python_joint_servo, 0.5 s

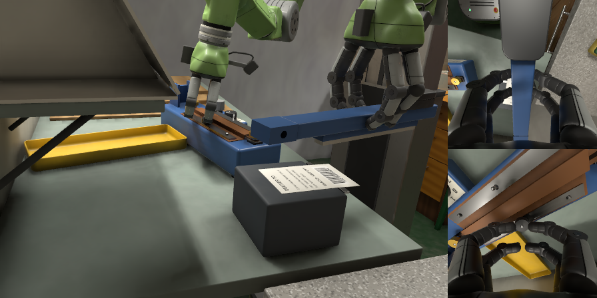R joints -33 39 -1 71 123 132 103, 571 74 75, 14 -9 -99, 51 86 0, 17, tips 19 -17 130, 18 16 130, -18 11 128, -18 -10 128. L joints 26 -7 81 40 118 150 1, 483 396 160, 0 0 -100, 1 100 0, 29, tips 19 22 146, 18 -22 145, -18 -22 146, -18 22 146. Torso joints 825. Base. Camera 926 731 292, -50 -79 -35, -85 52 5
right.servo_j([-0.573, 0.677, -0.013, 1.238, 2.144, 2.298, 1.796])
right.gripper.move(0.017)
right.move_thumb(0.019, -0.017, 0.130)
right.move_index(0.018, 0.016, 0.130)
right.move_middle(-0.018, 0.011, 0.128)
right.move_ring(-0.018, -0.010, 0.128)
left.servo_j([0.458, -0.123, 1.419, 0.690, 2.060, 2.623, 0.023])
left.gripper.move(0.029)
left.move_thumb(0.019, 0.022, 0.146)
left.move_index(0.018, -0.022, 0.145)
left.move_middle(-0.018, -0.022, 0.146)
left.move_ring(-0.018, 0.022, 0.146)
torso.move(0.825)
base.move(0.000, 0.000, 0.000)

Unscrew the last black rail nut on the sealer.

right.servo_j([-0.524, 0.585, 0.067, 1.282, 2.395, 2.191, 0.674])
right.gripper.move(0.002)
right.move_thumb(0.019, -0.013, 0.128)
right.move_index(0.018, 0.007, 0.127)
right.move_middle(-0.018, 0.009, 0.127)
right.move_ring(-0.018, -0.008, 0.127)
left.servo_j([0.457, -0.124, 1.424, 0.689, 2.058, 2.626, 0.022])
left.gripper.move(0.014)
left.move_thumb(0.019, -0.010, 0.130)
left.move_index(0.019, 0.024, 0.115)
left.move_middle(-0.017, 0.023, 0.116)
left.move_ring(-0.017, -0.023, 0.119)
